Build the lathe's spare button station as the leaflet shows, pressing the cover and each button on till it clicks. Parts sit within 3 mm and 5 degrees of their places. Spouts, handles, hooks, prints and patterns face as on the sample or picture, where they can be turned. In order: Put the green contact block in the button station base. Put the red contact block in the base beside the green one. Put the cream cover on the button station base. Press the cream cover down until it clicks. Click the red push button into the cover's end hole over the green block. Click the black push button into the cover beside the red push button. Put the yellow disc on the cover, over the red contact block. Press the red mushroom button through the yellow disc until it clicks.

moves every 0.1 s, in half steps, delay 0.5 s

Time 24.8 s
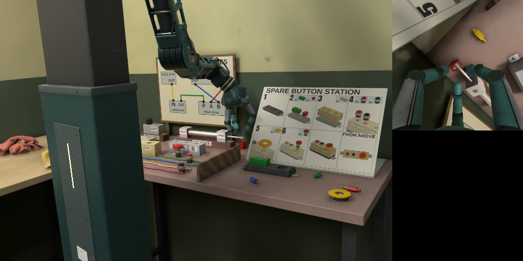C512 R534573577513598514404508528039t500472652i524514652m476514653e485502515

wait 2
R502510503
R506520508
R507524510
R507526510
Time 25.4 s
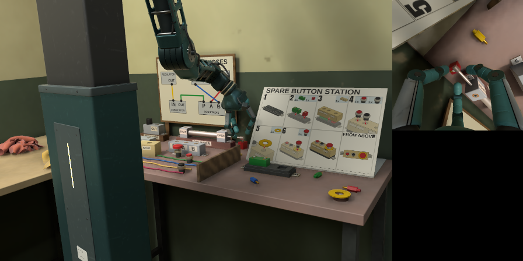C512 R534575577513598515404508528039t500472652i524514652m476514653e485502515

R506528508502500499500
R507526510t500502500i498499500m503498500
R508522512t500504500i496497500m505497500
R509518511t500504500m505497500
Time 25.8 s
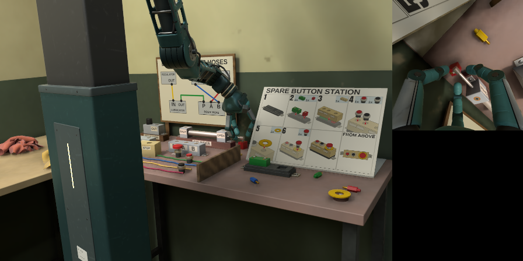C512 R535577578513598515404508528039t500472652i524514652m476514653e486501516

Rt500504500i496497500m505497500
R501504502t500504501i496498500
Rt500502500i499499499m501499499
Rt500503498i496498498m505497497
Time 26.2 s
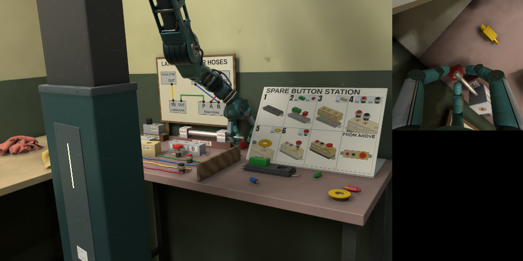C512 R536583579513598515404508528038t500472652i524514653m477514653e488498521

Rt500506497i492495496m510494495
Rt500509496i489494495m513493494
hold
Ri492495496
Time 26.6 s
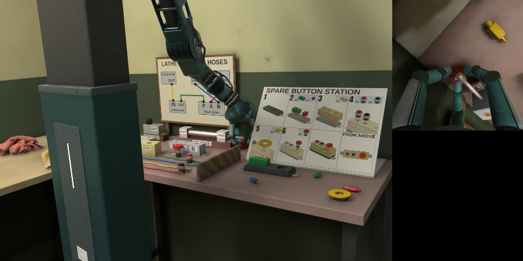C512 R537585581513598515404508528027t500477653i519511653m482511653e490496525

R501498497499498498500
R499494491497494495500t500505498i496497498m507496497
R499492484496488491500
R504492481496482486500
